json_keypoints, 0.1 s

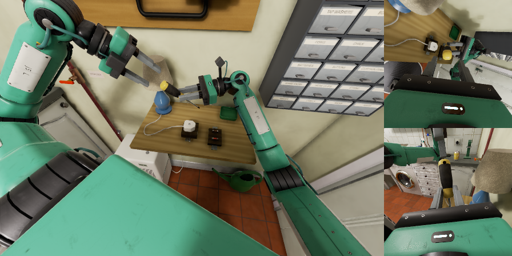R 465 275 1058, -58 80 -14, 78 60 16, 25. L 397 340 1143, 53 -47 -70, 36 -62 69, 54. Camera 123 41 1331, 58 32 -75, 49 -87 0
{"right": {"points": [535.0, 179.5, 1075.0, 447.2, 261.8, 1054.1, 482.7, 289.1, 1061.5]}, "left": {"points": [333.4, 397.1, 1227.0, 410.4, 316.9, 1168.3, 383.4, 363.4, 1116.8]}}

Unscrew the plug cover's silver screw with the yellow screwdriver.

{"right": {"points": [533.9, 179.9, 1075.8, 455.6, 269.6, 1058.1, 471.2, 281.7, 1061.4]}, "left": {"points": [334.2, 396.2, 1228.1, 410.4, 315.8, 1168.9, 383.9, 362.8, 1117.6]}}
